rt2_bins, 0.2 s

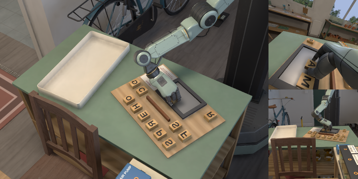R 588 -224 842, -26 17 -95, 48 88 3, 17, tips 20 31 148, 20 82 150, 8 54 76, -14 52 67. Camera 1613 183 2130, -57 -35 -75, -46 88 -6

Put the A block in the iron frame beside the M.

0 128 128 128 128 128 128 216 128 121 129 128 134 129 128 128 128 128 128 128
